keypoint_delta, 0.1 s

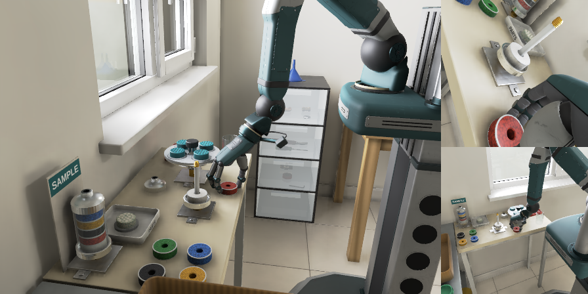R 27 443 862, -3 100 7, -92 0 -39, 42, tips 16 18 124, 21 74 125, 4 74 126. Base. Camera 1281, 0 36 93, 100 -1 0

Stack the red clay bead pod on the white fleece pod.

R500499499486501495514501507t501513498i500491498m501494498 B500500500
